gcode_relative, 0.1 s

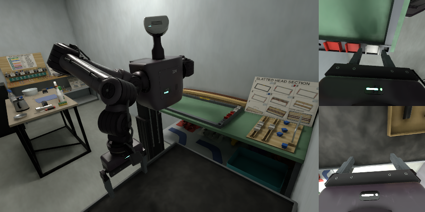R 385 -476 1042, 0 0 -100, 0 -100 0, 110. L -427 381 873, -1 0 -100, 0 -100 0, 57. Base. Camera 732 -625 1441, -69 60 -40, 68 72 -9

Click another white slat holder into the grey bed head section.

T1 G91 G1 X0.0 Y-0.3 Z-0.1
T2 G91 G1 X13.5 Y6.6 Z0.8 A0.0 B0.0 C0.0 S60.1
